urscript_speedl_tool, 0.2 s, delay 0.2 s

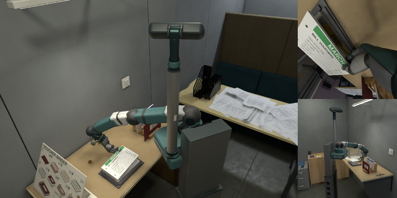R -245 1102 1054, 94 8 -34, -2 99 16, 1, tips 15 38 123, 22 54 125, 4 54 125. Base. Camera 1188, -2 54 84, 100 4 0

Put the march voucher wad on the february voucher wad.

speedl(in_tool([-0.001, -0.001, 0.001, -0.04, 0.05, 0.10]), a=5)
rq_move(255)
set_thumb([0.000, 0.000, 0.000])
set_index([0.000, 0.000, 0.000])
set_middle([0.000, 0.000, 0.000])
set_base([0.000, 0.000, 0.00])
